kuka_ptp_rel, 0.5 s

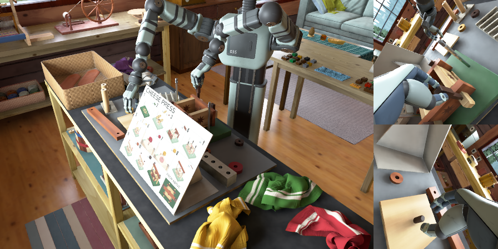R joints 134 40 5 99 11 5 -36, 555 -372 913, 0 0 -100, 100 -5 0, 33, tips 13 17 105, 20 62 105, 5 62 105, -8 34 55. L joints 127 -7 75 113 57 10 -2, 373 -127 995, -1 3 -100, -83 56 3, 3, tips 14 -27 105, 14 -47 105, 5 -38 53, -8 -36 46. Torso joints 737. Base. Camera 1566 372 1633, -76 -35 -55, -42 91 0

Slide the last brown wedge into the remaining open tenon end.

R: PTP_REL {A1 -0.01, A2 0.02, A3 -0.01, A4 -0.05, A5 -0.02, A6 -0.05, A7 -0.02}
R: GRIP(33.4)
L: PTP_REL {A1 -0.56, A2 -0.51, A3 -0.61, A4 -0.05, A5 -0.29, A6 0.80, A7 0.17}
L: GRIP(0.0)
L: SET_thumb({thumb_x -1.0, thumb_y 0.3, thumb_z -0.7})
